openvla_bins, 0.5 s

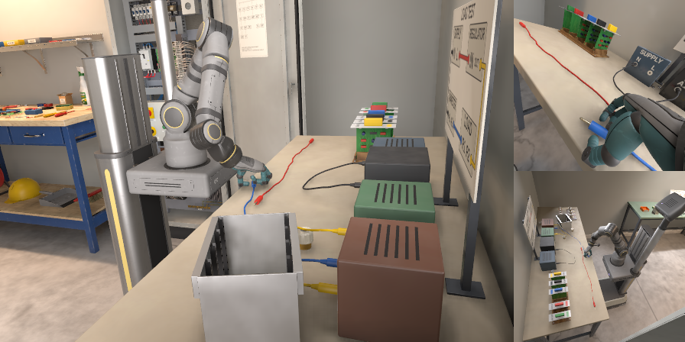R -6 42 1092, 7 77 63, 100 -7 -3, 17, tips 14 19 90, 14 60 91, 6 37 61. Base. Camera 372, -7 -95 -31

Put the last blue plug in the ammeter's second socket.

128 128 128 128 128 128 28 128 132 128 128 122 128 128 128 128 128 128 128
